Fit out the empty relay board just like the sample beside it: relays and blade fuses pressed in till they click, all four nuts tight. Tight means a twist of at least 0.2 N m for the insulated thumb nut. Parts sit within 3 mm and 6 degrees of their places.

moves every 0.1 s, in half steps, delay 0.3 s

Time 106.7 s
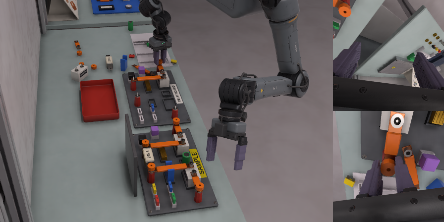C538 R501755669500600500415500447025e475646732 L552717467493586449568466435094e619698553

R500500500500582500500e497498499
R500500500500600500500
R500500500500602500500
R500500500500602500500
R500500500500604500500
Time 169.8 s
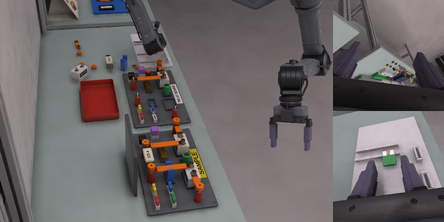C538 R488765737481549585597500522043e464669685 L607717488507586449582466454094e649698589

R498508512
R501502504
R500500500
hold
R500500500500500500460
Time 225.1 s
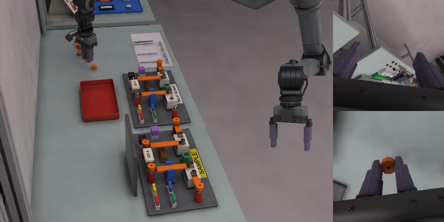C538 R419756670500600500418500557026e453631708 L607717488507586449582466454094e649698589

R578480417500436498500
R578480417500436500500
R578482417502434500500e489508445
R578484415500436500500e492514437
R580488415500436500500
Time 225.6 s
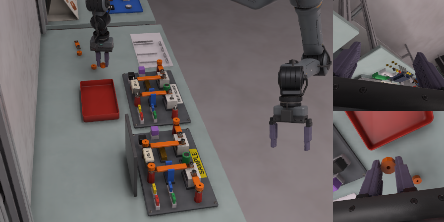C538 R440749648500600499400500497026e450628701 L607717488507586449582466454094e649698588

R580490415500436500500
R580494417500436498500
R580498417500436498500
R571506426500442500500
R555516441500454500500
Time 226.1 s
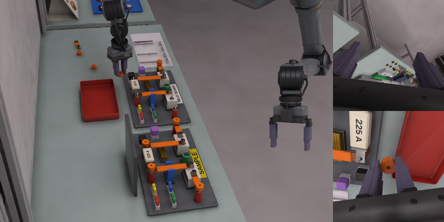C538 R464745622500600500424500435026e448631677 L607717488507586449582466454094e649698588

R536516463500468500500
R518508482500484500500
R507502493500494500500
hold
hold
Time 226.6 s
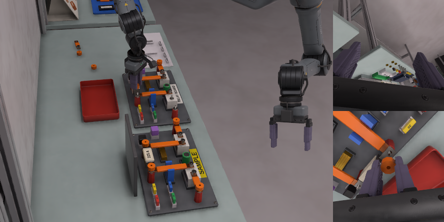C538 R479747606500600500459500409026e452634659 L607717488507586449582466454094e649698588

hold
R500512500
R500522500
R500524500
R500518498
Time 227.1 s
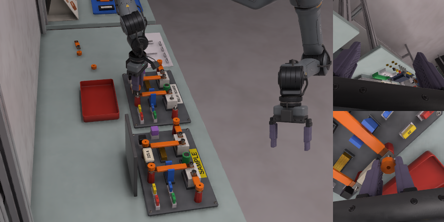C538 R480748606500600500461500408026e452634658 L607717488507586449582466454094e649698589

R500510500
hold
hold
R500502500500546500500e501508504
R500502500500590500500
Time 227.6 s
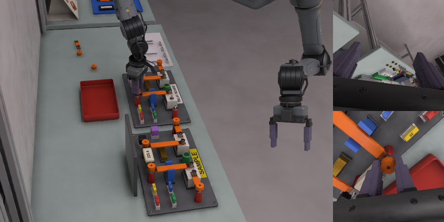C538 R480752606500600500461500408026e453637657 L607717488507586449582466454094e649698589

R500502500500606500500
R500502500500610500500
R500502500500610500500
R500502500500608500500
R500502500500608500500
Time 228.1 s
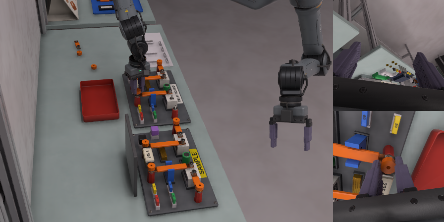C538 R480752606500600500409500459026e453642661 L607717488507586449582466454094e649698589

R500502500500610500500e504520514
R500502500500610500500
R500502500500608500500
R500502500500608500500
R500502500500610500500
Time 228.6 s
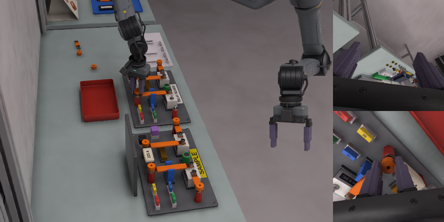C538 R480752606500600500412500548026e454647664 L607717488507586449582466454094e649698589

R500502500500610500500e505518511
R500502500500608500500
R502502500500608500500
R500502500500610500500
R500502500500610500500
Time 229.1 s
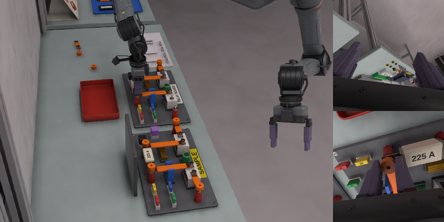C538 R480752606500600500506500600026e456654668 L607717488507586449582466454094e649698589

R500502500500608500500
R500502500500608500500e507514507
R500502500500610500500e500500500
R500502500500610500500e500500500
R500502500500608500500e498498500
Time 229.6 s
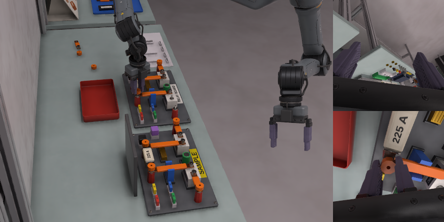C538 R480752606500600500583500556026e458658671 L607717488507586449582466454094e649698589

R500502500500608500500e498498500
R500502500500608500500
R500502500500608500500
R500502500500600500500
R500500500500562500500
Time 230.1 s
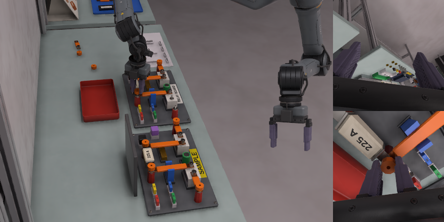C538 R480752606500600500590500457026e458658671 L607717488507586449582466454094e649698589

R500500500500524500500
hold
hold
R500502500500498500510
R500502500500500500505
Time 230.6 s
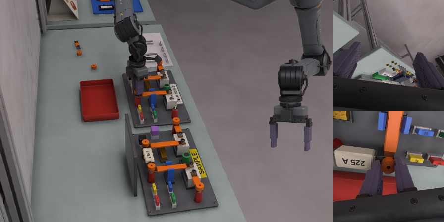C538 R480752606500600500551500414026e460662672 L607717488507586449582466454094e649698588

hold
hold
R500500500500492500500
R500500500500456500500e493486495
R500500500500416500500
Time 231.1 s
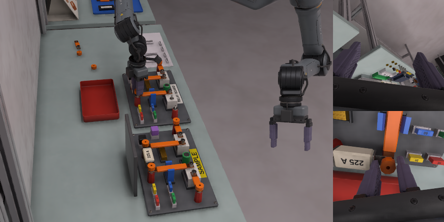C538 R480752606500600500551500414030e460662672 L607717488507586449582466454094e649698588

R498500500500400500500
R500500500500398500500
R500498500498398500500
R500498500500396500500e489478491
R498500500500396500500
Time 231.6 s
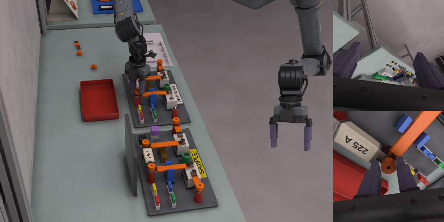C538 R480752606500600500592500460031e458659671 L607717488507586449582466454094e649698589

R500500498500398500500
R502500500500398500500
R502500500500398500500e492476487
R500500500500396500500
R498500500500396500500
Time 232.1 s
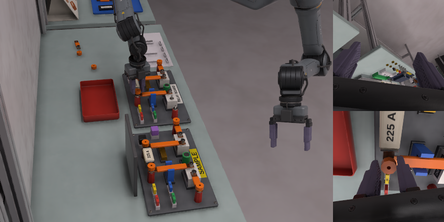C538 R480752606500600500584500554031e456654669 L607717488507586449582466454094e649698588

R500500500500398500500
R500498500500398500500
R500500500500398500500e494474485
R500500500500398500500
R500500500500398500500
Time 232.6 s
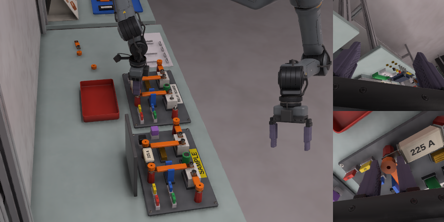C538 R480752606500600500502500600031e454649666 L607717488507586449582466454094e649698588

R500500500500396500500
R500500500500396500500
R500500500500398500500e498476482
R500500500500398500500
R500498500500398500500
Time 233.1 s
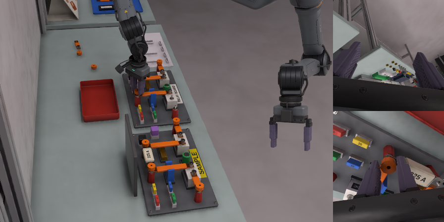C538 R480752606500600500418500557031e453643662 L607717488507586449582466454094e649698589

R500500500500398500500e499472480
R500500500500398500500
R500500500500398500500e499488494
R500500500500396500500
R500500500500396500500e500500500
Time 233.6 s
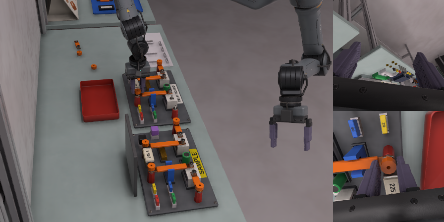C538 R480752606500600500407500464031e453636656 L607717488507586449582466454094e649698589

R498500498500404500500
R498500502502442500500
R500498500500480500500
hold
R500502502
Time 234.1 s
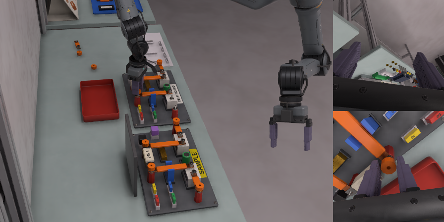C538 R480752606500600500472500404031e453633654 L607717488507586449582466454094e649698588

R500502500500500500470
hold
hold
hold
hold
hold
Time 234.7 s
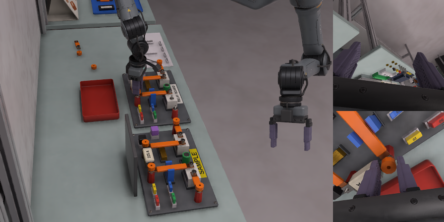C538 R480752606500600500476500403030e453633654 L607717488507586449582466454094e649698589

R500500500500508500500
R500500500500544500500
R500500500500582500500
R500500500500600500500
R500500500500602500500
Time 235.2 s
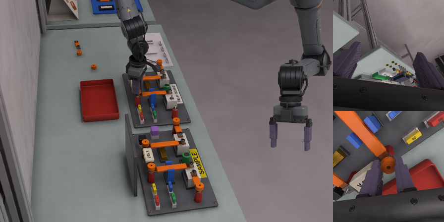C538 R480752606500600500470500405026e453633654 L607717488507586449582466454094e649698589

R500500500500602500500
R500500500500604500500
R500500500500604500500
R500500500500602500500
R500500500498602500500
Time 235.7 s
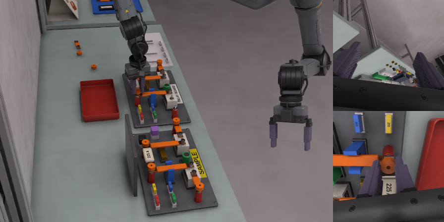C538 R480752606500600500405500469026e453640659 L607717488507586449582466454094e649698589

R500500500498604500500e502518516
R500500500500602500500
R500500500500602500500
R500500500500604500500
R500500500500604498500
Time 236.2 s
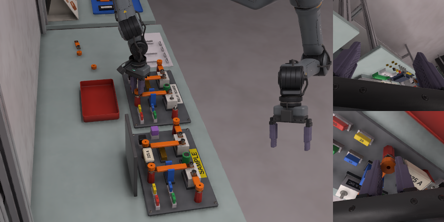C538 R480752606500600500421500562026e453646664 L607717488507586449582466454094e649698589

R500500500500602498500
R500500500500602500500e505514507
R500500500500604500500
R500500500500604500500
R500500500500602500500
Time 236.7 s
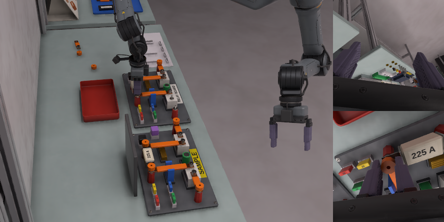C538 R480752606500600500507500600026e455652668 L607717488507586449582466454094e649698588

R500500500500602500500
R500500500500602500500
R500500500500602500500e505512507
R500500500500604500500e498498500
R500500500500604500500
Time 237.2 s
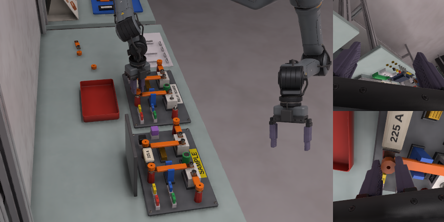C538 R480752606500600500587500549026e457658670 L607717488507586449582466454094e649698588

R500500500500602500500e500498500
R500500500500602500500e498492498
R500500500500604500500
R500500500500596500500
R500500500500560500500
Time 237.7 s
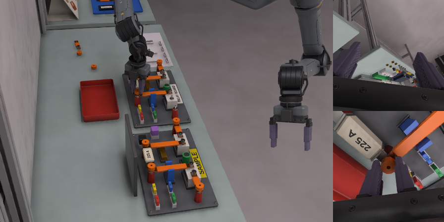C538 R480752606500600500589500455026e458659671 L607717488507586449582466454094e649698588

hold
hold
hold
R500500500500500500510
R500500500500500500505
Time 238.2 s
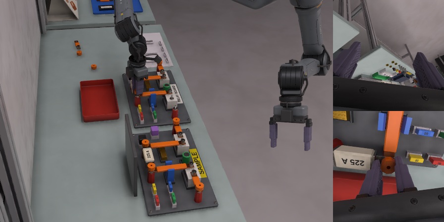C538 R480752606500600500552500414026e459661672 L607717488507586449582466454094e649698589

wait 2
R498500502500476500500
R498500502500434500500e491484493
R500498500500406500500
R500500498500398500500
R500500500500398500500
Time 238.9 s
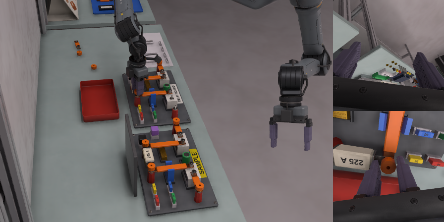C538 R480752606500600500563500422030e458659671 L607717488507586449582466454094e649698589

R500500500500398500500e491478491
R500500500500398500500
R500500500500396500500
R500500500500396500500
R500500500500398500500e493478489
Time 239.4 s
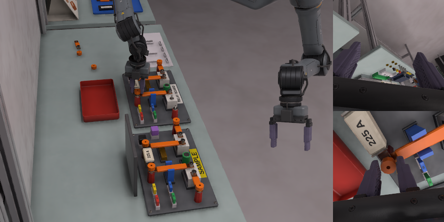C538 R480752606500600500600500508031e456654669 L607717488507586449582466454094e649698589

R500498500498398500500
R500498500500396500500
R500500502500398500500
R500500498500398500500e494476485
R500500500500398500500
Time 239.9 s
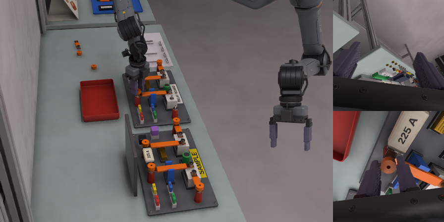C538 R480752606500600500557500582031e454650667 L607717488507586449582466454094e649698589

R500500500500398500500
R500500500500396500500
R500500500500396500500e496474482
R500500500500398500500
R500500500500398500500
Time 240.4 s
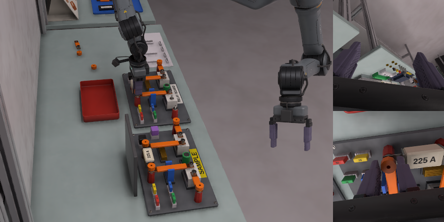C538 R480752606500600500464500593031e453644663 L607717488507586449582466454094e649698589

R500500500500398500500
R500500500500396500500e499472480
R500500500500396500500
R500498500500398500500e501486490
R500500500500398500500
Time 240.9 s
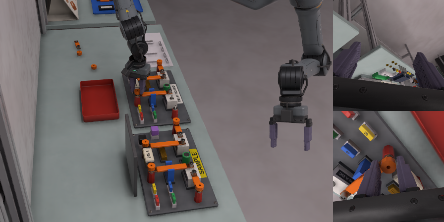C538 R480752606500600500402500521031e453638658 L607717488507586449582466454094e649698588

R500500500500398500500e500500500
R500500498500398500500
R500500502500398500500
R500498500500420500500
R500500500500462498500
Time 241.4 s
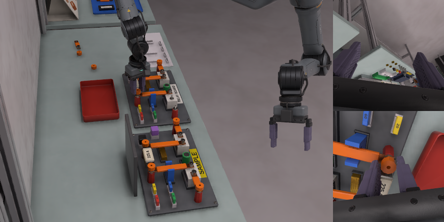C538 R480752605500600500428500431031e453634655 L607717488507586449582466454094e649698589

hold
R500500500500500500500
R500500500
R500500500500500500470
hold
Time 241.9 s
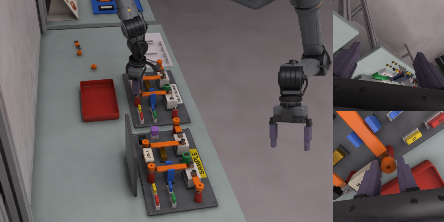C538 R480752606500600500476500403031e453631653 L607717488507586449582466454094e649698589

hold
hold
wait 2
R500500500500524500500
R500500500500566500500
R500500500500594500500
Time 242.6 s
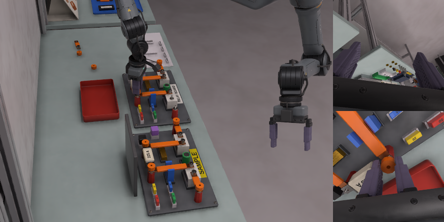C538 R480752606500600500476500403026e453631653 L607717488507586449582466454094e649698589

R500500500500600500500
R500500500500602500500
R500500500500604500500
R500500500500604500500
R500500500500602500500
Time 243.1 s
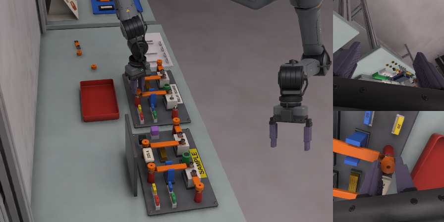C538 R480752606500600500418500442026e453636657 L607717488507586449582466454094e649698589

R500500500500602500500
R500500500500602500500e502518514
R500500500500604500500
R500500500500604500500
R500500500500602500500
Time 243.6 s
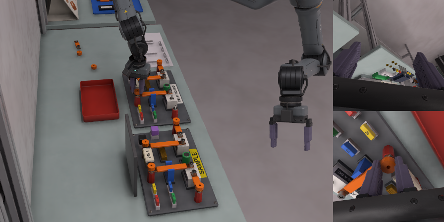C538 R480752606500600500407500536026e453643662 L607717488507586449582466454094e649698589

R500500500500602500500
R500500500498604500500e504516514
R500500500498602500500
R500500500500602500500
R500500500500604498500
